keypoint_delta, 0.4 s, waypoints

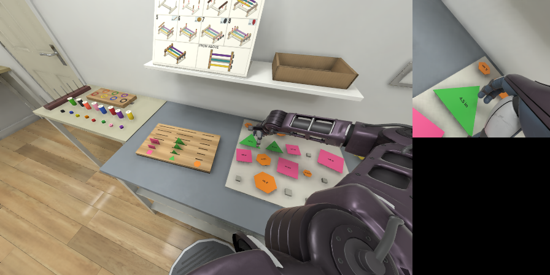R 241 489 443, -1 100 -8, 16 8 98, 62, tips 13 2 104, 20 77 105, 5 76 105, -8 34 55, -18 33 50. Base. Head -28 47. Camera 560, 0 73 68, 100 0 0

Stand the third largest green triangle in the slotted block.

R610527511479498498509503490t500500500i500500500m500500500r500500500l500500500 E500500
